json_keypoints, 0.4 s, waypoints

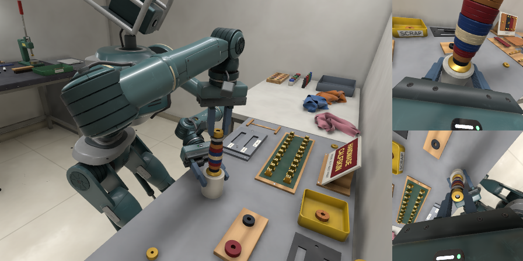R 363 -217 206, 0 0 -100, -90 -43 0, 27. L 368 -222 55, 61 -74 -30, -77 -64 1, 61. Base. Camera 412 -758 478, -17 87 -46, 98 22 5
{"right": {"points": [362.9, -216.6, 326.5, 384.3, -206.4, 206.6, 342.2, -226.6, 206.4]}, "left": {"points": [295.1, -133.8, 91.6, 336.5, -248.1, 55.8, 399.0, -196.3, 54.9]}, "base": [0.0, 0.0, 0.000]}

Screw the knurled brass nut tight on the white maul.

{"right": {"points": [363.8, -216.4, 326.4, 372.5, -221.1, 206.4, 354.2, -211.9, 206.5]}, "left": {"points": [295.0, -133.6, 91.6, 340.2, -244.7, 55.9, 395.1, -199.3, 55.1]}}
